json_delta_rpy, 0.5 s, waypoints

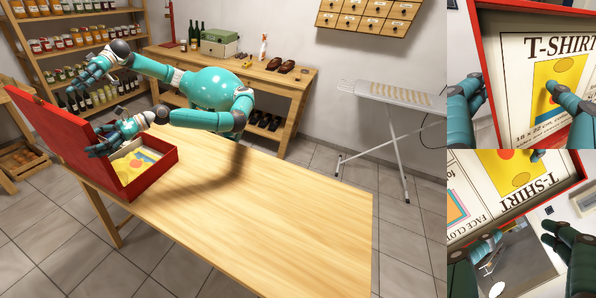R 753 -83 418, 95 15 -28, -1 90 44, 56, tips 0 -37 146, 12 36 146, -12 36 147. L 838 55 303, 90 -42 -14, -42 -91 -2, 71, tips 0 44 145, 12 -44 146, -12 -44 147. Base. Camera 1081 647 714, -69 -36 -63, -50 86 5

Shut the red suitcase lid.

{"right": {"position": {"x": -0.2, "y": -0.3, "z": -0.7}, "thumb": {"thumb_x": 0.0, "thumb_y": 0.3, "thumb_z": 0.0}, "index": {"index_x": 0.0, "index_y": 0.2, "index_z": 0.5}, "middle": {"middle_x": 0.0, "middle_y": 0.3, "middle_z": -0.5}}, "left": {"position": {"x": -14.0, "y": -2.0, "z": 0.8}, "rotation": {"roll": -0.1, "pitch": -0.8, "yaw": 0.0}, "grip": 0.54, "thumb": {"thumb_x": 0.0, "thumb_y": -0.4, "thumb_z": 0.2}, "index": {"index_x": 0.0, "index_y": 2.6, "index_z": -0.6}, "middle": {"middle_x": 0.0, "middle_y": 1.6, "middle_z": -0.5}}, "base": {"forward": 0.1, "left": 0.0, "turn_left": 0.0}}
